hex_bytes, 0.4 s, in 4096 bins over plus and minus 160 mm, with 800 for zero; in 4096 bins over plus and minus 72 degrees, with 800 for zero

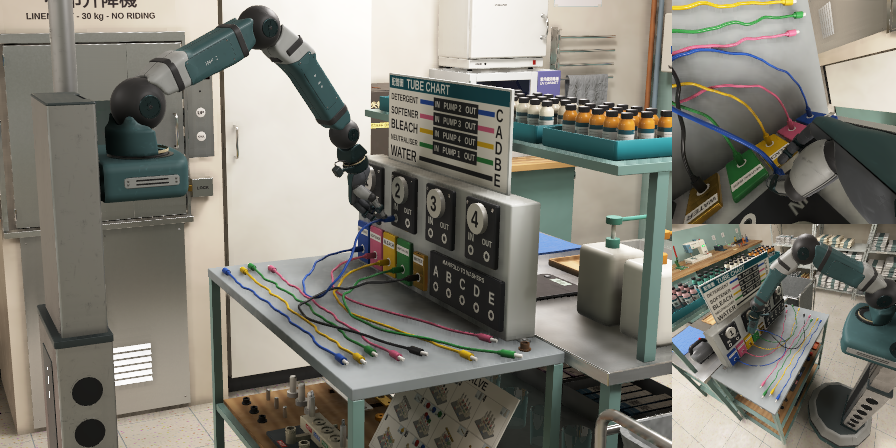R 110 527 2394, 67 70 -24, -33 57 75, 10, tips 15 29 124, 15 65 125, 7 45 70. Camera 707, 0 22 98, 100 0 0

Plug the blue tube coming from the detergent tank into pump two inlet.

80480A817800800800F7A7FE82F8008017C28018017FD825
